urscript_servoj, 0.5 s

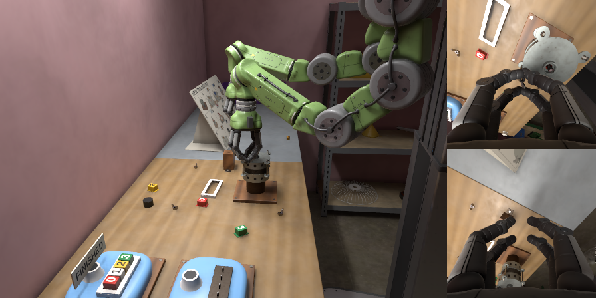R joints 5 -8 73 40 131 133 -91, 530 -238 173, 0 0 -100, -80 -60 0, 19, tips 19 -17 146, 18 18 146, -18 18 147, -18 -18 147. L joints -26 -7 42 81 102 161 163, 438 48 146, 1 11 -99, -85 -52 -6, 0, tips 19 6 146, 18 -3 140, -18 -4 145, -18 4 145. Torso joints 798. Base. Camera 214 987 563, 28 -89 -37, -96 -28 -4
servoj([0.0873, -0.1338, 1.2732, 0.7023, 2.2825, 2.3294, -1.5916]) # right
rq_move(216) # right
set_thumb([0.019, -0.017, 0.146]) # right
set_index([0.018, 0.018, 0.146]) # right
set_middle([-0.018, 0.018, 0.147]) # right
set_ring([-0.018, -0.018, 0.147]) # right
servoj([-0.4586, -0.1289, 0.7335, 1.4066, 1.7728, 2.8164, 2.8505]) # left
rq_move(255) # left
set_thumb([0.019, 0.006, 0.146]) # left
set_index([0.018, -0.003, 0.140]) # left
set_middle([-0.018, -0.004, 0.145]) # left
set_ring([-0.018, 0.004, 0.145]) # left
set_torso([0.798])
set_base([0.000, 0.000, 0.0000])

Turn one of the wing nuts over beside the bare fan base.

servoj([0.0873, -0.1363, 1.2763, 0.7031, 2.2811, 2.3312, -1.5928]) # right
set_thumb([0.019, -0.018, 0.146]) # right
set_index([0.018, 0.019, 0.146]) # right
servoj([-0.4637, -0.1467, 0.8082, 1.3497, 1.7221, 2.8623, 2.8108]) # left
rq_move(254) # left
set_thumb([0.018, -0.037, 0.106]) # left
set_index([0.018, 0.042, 0.102]) # left
set_middle([-0.018, 0.046, 0.090]) # left
set_ring([-0.018, -0.045, 0.090]) # left
set_base([0.000, 0.000, 0.0003])
